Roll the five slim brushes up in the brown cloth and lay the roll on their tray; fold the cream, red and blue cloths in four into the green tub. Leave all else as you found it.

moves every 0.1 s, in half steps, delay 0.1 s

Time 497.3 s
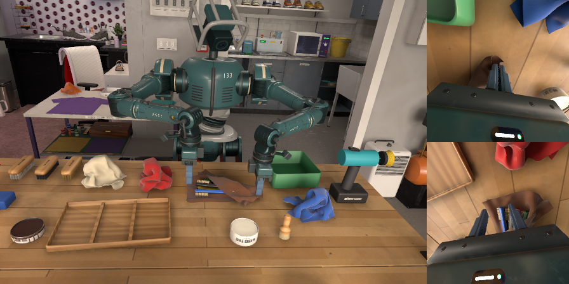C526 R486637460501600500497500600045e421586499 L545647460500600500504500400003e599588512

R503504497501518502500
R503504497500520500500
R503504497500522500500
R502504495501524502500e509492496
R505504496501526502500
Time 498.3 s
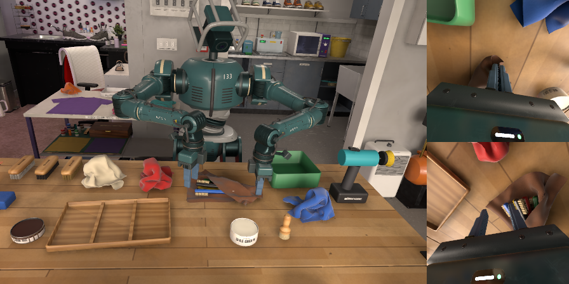C526 R487639458498600502541498591045e425587498 L545647460500600500504500400003e599588512

R503506492501534502500
R504506494501534502500
R506506493501534502500
R506506493501536502500
R504506494500536500500
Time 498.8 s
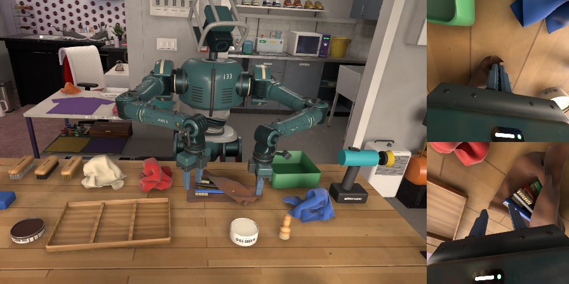C526 R489640457498600504566499575045e428588497 L545647460500600500504500400003e599589512

R504506494500534500500
R504506494501532502500
R507506495503532501500
R504504494503532501500
R504504494501532502500e509498500
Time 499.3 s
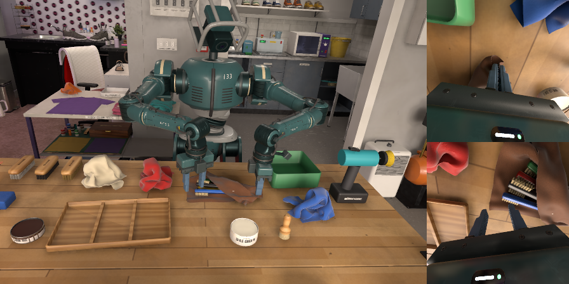C526 R490642455498600506588499547045e431589497 L545647460500600500504500400003e599589512

R505504496501530502500
R505506496500528500500
R502506495500526500500
R502504495501524502500
R503504497501520502500
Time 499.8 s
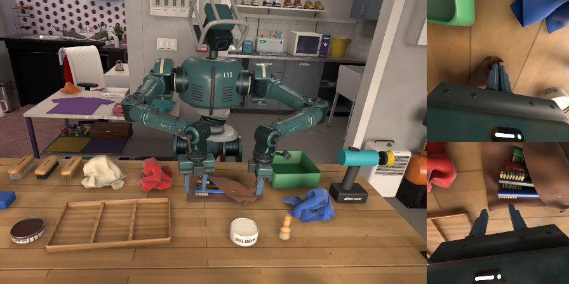C526 R491644453499600508598499521045e433590497 L545647460500600500504500400003e598588512

R503502497501518502500
R503502497500516500500
R503502497500512500500
R502500499500508500500
R500500500
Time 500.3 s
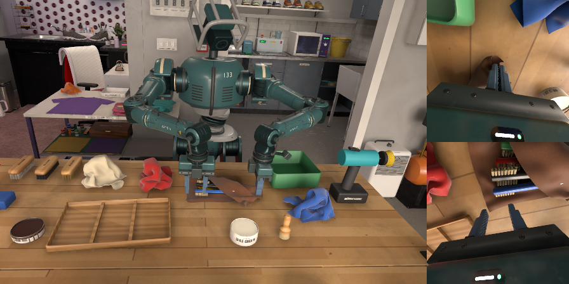C526 R492644452499600509600500504045e435591497 L545647460500600500504500400003e598588512

hold
hold
hold
hold
hold
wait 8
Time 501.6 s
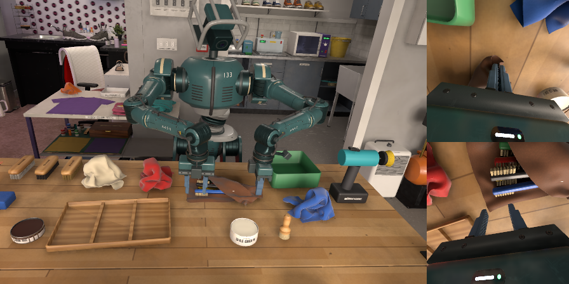C526 R492644452499600509600500503045e435591497 L545647460500600500504500400003e598588512

hold
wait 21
R500506500
R500512500498498501500
R503518501496498500500
R503520501496500500500
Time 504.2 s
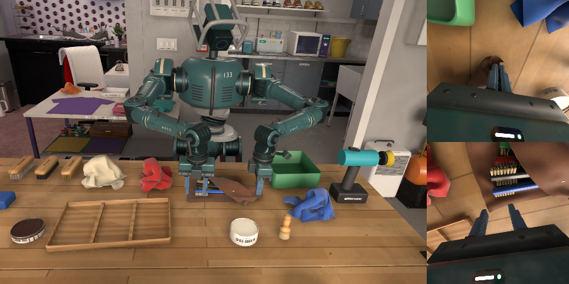C526 R492646452499600508600501503045e435591497 L545647460500600500504500400003e598588512

R502522499496500500500
R502522499e495504502
R500518500497500499500
R500512500497500499500
hold
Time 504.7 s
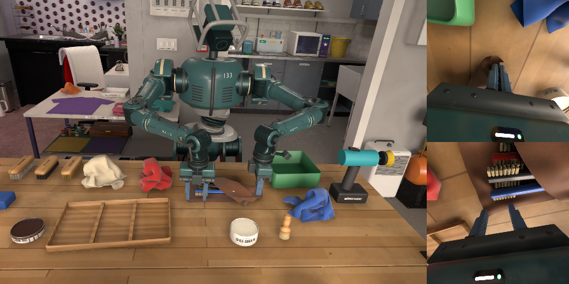C526 R492651452500600504600500504045e434593497 L545648460500600500504500400003e598588512

hold
hold
R500502500
R500504500
R500506500
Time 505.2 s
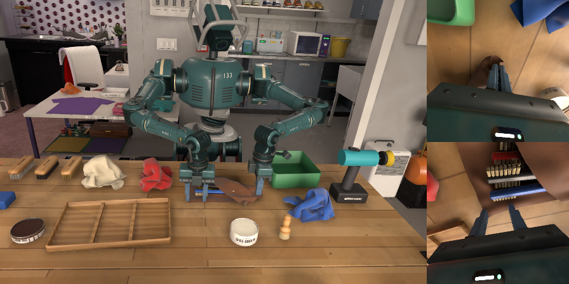C526 R492652452500600504600500504045e433594497 L545647460500600500504500400003e599588512

R500508500
R500510500
R500510500
R500512500
hold
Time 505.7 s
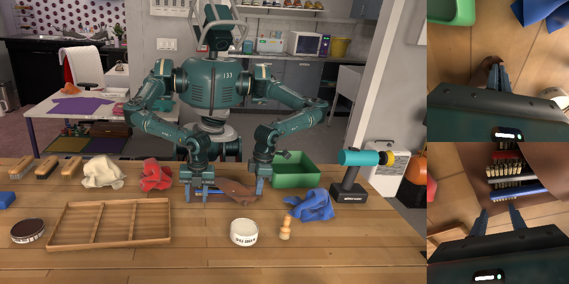C526 R492653452500600503600500504045e434594497 L545647460500600500504500400003e598588512

R501510502
hold
hold
R500510500500500500497
hold
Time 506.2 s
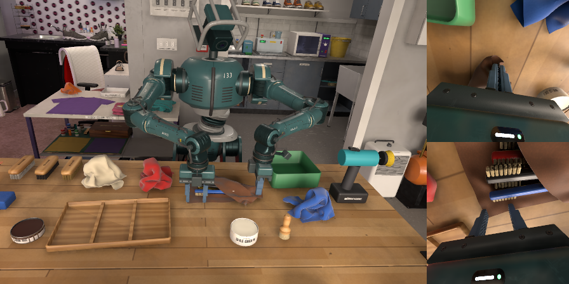C526 R492653452500600503600500504043e434594497 L545647460500600500504500400003e598588512

R498510501501500502497
hold
R498510501503500501497
hold
R498510501501500502497
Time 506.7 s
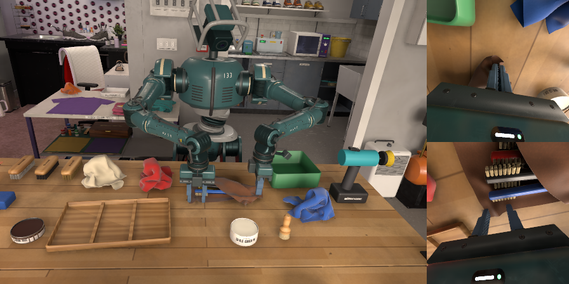C526 R493653452500600503600500504036e434594497 L545647460500600500504500400003e599588512

hold
R498510501500500500496
hold
R496510502503500501496
hold
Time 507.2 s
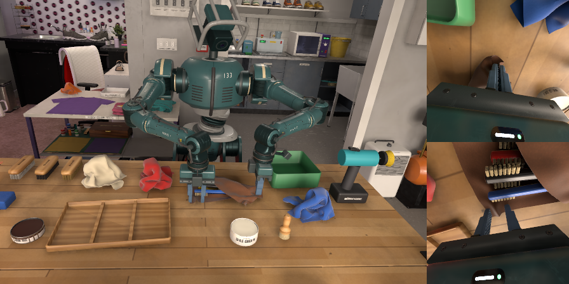C526 R493653452500600503600499504027e433594497 L545647460500600500504500400003e599588512

R499510503501500502496
hold
R498510501503500501496
hold
R496510502501500502496
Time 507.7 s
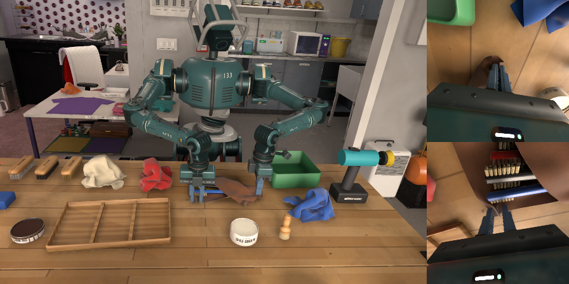C526 R493653452500600503600500504019e434594497 L545647460500600500504500400003e598588512

hold
R496512502501500502496
hold
R496510502503500501497
hold
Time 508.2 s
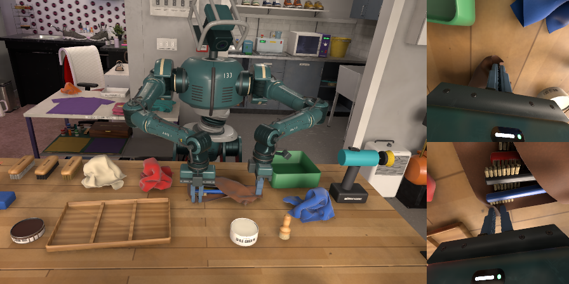C526 R493653452500600503600500504009e434594497 L545647460500600500504500400003e598588512

R496512502501502502497
hold
R496510502501500502503
hold
R496510502503500501495
hold
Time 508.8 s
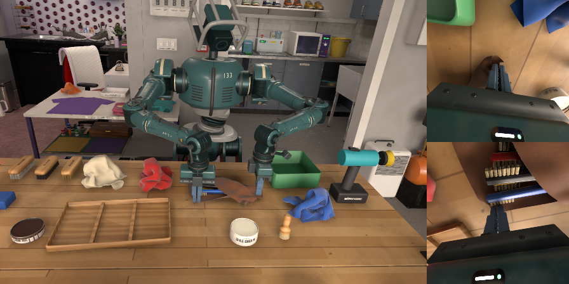C526 R493653452500600503600500504004e434594497 L545647460500600500504500400003e598588512

R496512502
hold
hold
hold
R496510502
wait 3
R498502501498500501500
R499502503494500501500
R499496503491502500500
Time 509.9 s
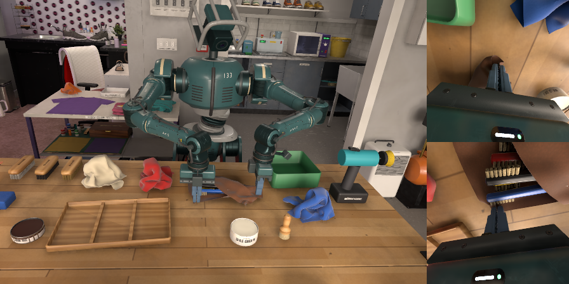C526 R493653452500600502600500504002e433594497 L545647460500600500504500400003e598588512

R499490503491502500500
R499484503489500500500
R499484503487500501500
R502484504487500499500
R502484504487500499500
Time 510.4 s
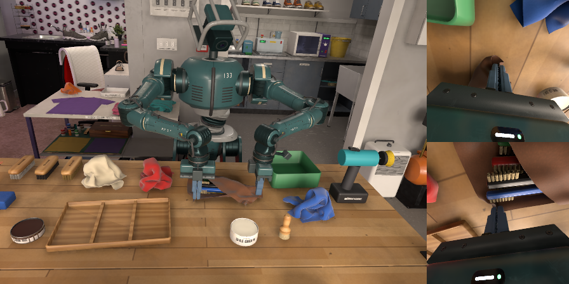C526 R493650453500600492600500503002e429593498 L545647460500600500504500400003e599588512

R500484504487500499500
R501484506485500500500
R502484510485500500500
R501482513482500499500
R501482513482500499500
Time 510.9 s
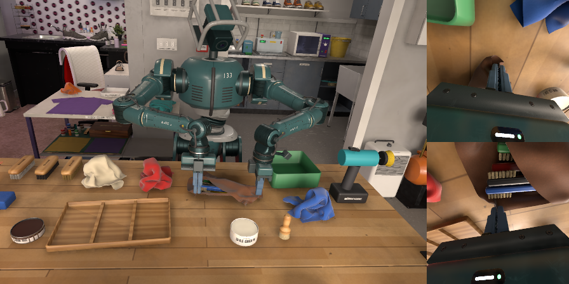C526 R493646455501598479600500503002e424592499 L545647460500600500504500400003e599588512

R501484513482500499500
R501486513483500501500
R501486513485500500500
R500488511488500499500
R501492508491500500500e494490501
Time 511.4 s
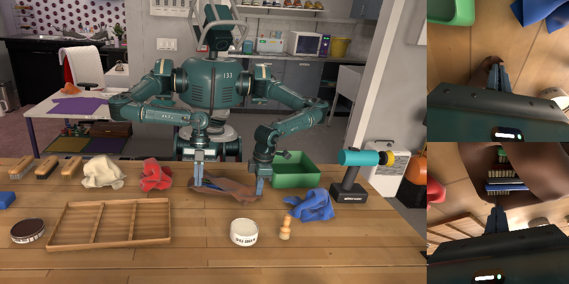C526 R493641459501593463600500504002e420590500 L545647460500600500504500400003e599588512

R502496504494500501500
hold
hold
hold
R500498504496500500500
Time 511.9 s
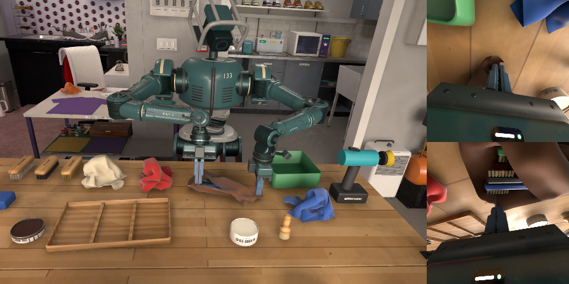C526 R493640460501591458600500504002e419589500 L545647460500600500504500400003e599588512

R500496511491500500500
R499496513487502499500
R498494516485502500500
R499494518483500501500
R501494517482500499500
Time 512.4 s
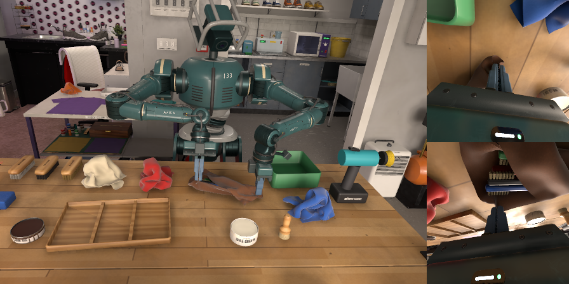C526 R493639462501587450600500503002e418589500 L545647460500600500504500400003e599588512

R501496517484500498500
R501498517485500500500
R501500517487500501500
R503500516489500500500
R503500516489500500500
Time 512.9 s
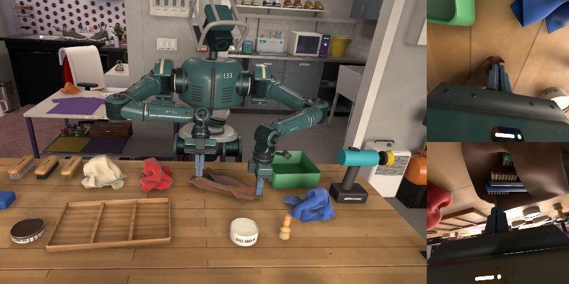C526 R493638467502577437600500503002e417590501 L545647460500600500504500400003e599588512

R503502516489500500500
R503502516489500500500
R503502516488500499500
R502504514491500500500
R503504512494500501500
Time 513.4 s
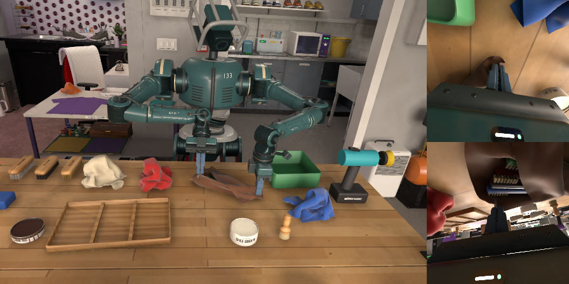C526 R494639472503570429600500503002e418592501 L545647460500600500504500400003e599588512

R502502510494500501500
R501500508494500501500e505498498
Re504496498
R501500502
hold
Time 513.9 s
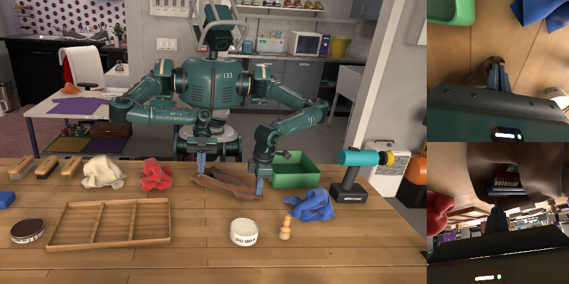C526 R495639474502567426600500503002e420593500 L545647460500600500504500400003e599588512

hold
hold
hold
hold
R500496500499502498500
R501492502500504496500
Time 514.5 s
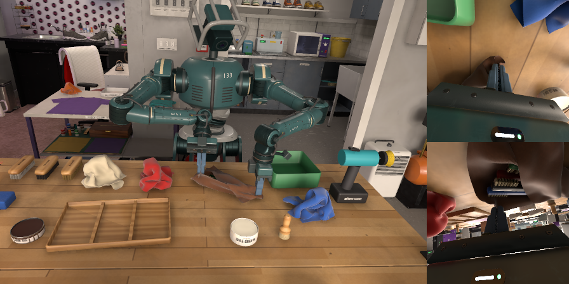C526 R495639474502567426600500503002e420593500 L545647460500600500504500400003e599588512

R503488501500504496500
R503486501499506494500
R503482501499506494500
R503482501501506493500
R504482500501506493500
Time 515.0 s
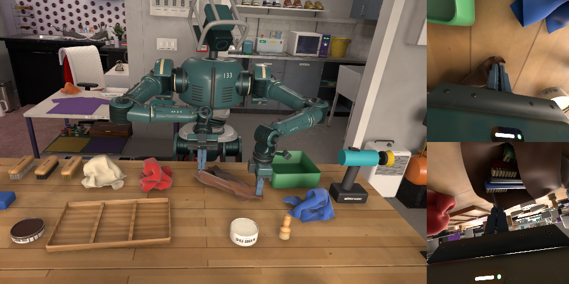C526 R495635474502567426600495498002e420593500 L545647460500600500504500400003e599588512

R503484501499506494500
R503484501499506494500
R503486501499506494500
R503488501499506494500
R502490499
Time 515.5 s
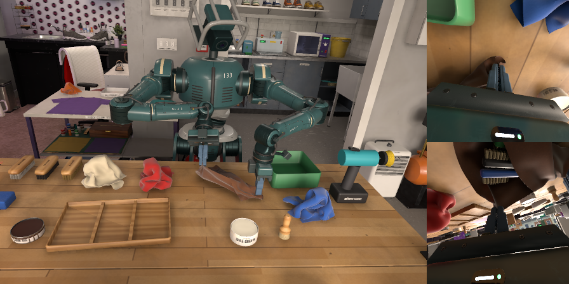C526 R496631475503567426599488493002e421593500 L545647460500600500504500400003e599588512

R500494500499502498500e499492498
hold
hold
R500500500
hold
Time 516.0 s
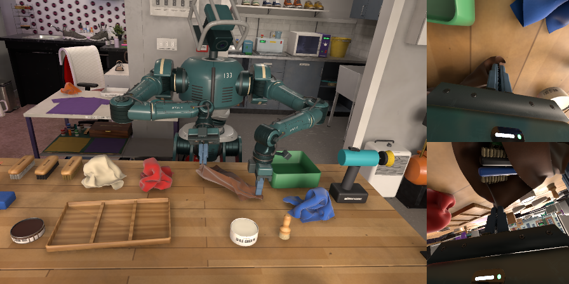C526 R496630475503567426599487492002e421592500 L545647460500600500504500400003e599588512

hold
hold
hold
hold
hold
R501502506500508504500
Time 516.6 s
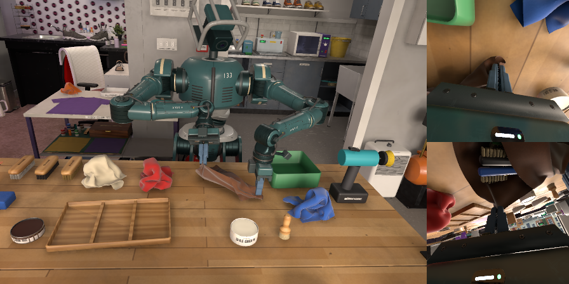C526 R496630474503567426599487492002e421592500 L545647460500600500504500400003e599588512

R500504511500516509500
R504506514499520513500e557488486
R503508516498522516500e563480485
R502508519497518514500e554480489
R504508518500514509500e543488494
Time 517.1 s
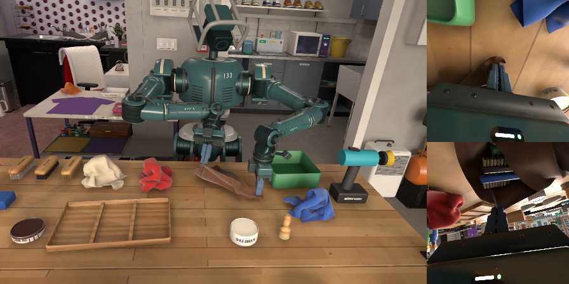C526 R497632478484565426597497476002e432590497 L545647460500600500504500400003e599588512

R503508516500508504500e527492497
R505510515e519492498
R505512515e514490498
R505512517e513496499
R505510517e513496499
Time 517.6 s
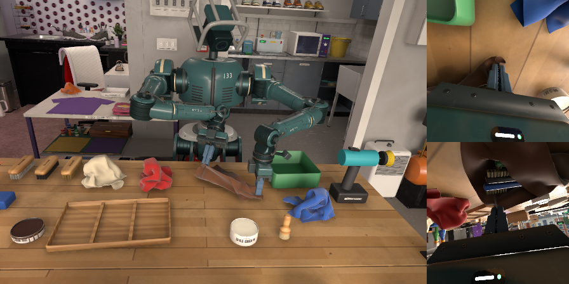C526 R498634482479564426596500472002e440587496 L545647460500600500504500400003e599588512

R505512515e517490499
R505510511e513492499
R504506509e511492500
Re506492499
R499502503
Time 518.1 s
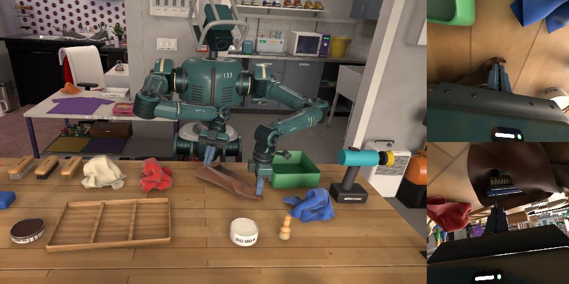C526 R499637485479564426596500472002e444585496 L545647460500600500504500400003e599588512

hold
hold
hold
hold
hold
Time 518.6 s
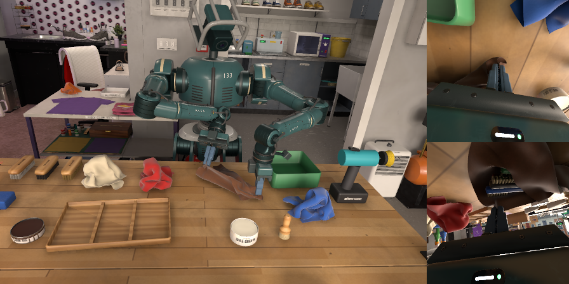C526 R499637486479564427596500472002e444585496 L545647460500600500504501400003e599588512

hold
hold
hold
hold
hold
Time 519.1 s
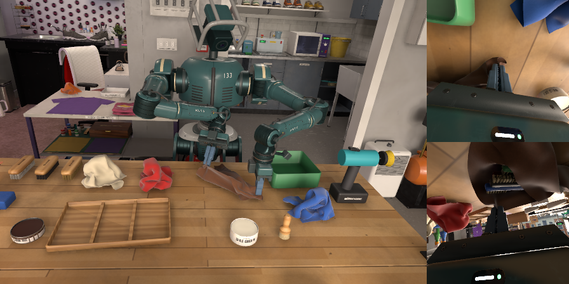C526 R499637486479564427596500472002e444585496 L545647460500600500504500400003e599588512

hold
hold
hold
hold
hold
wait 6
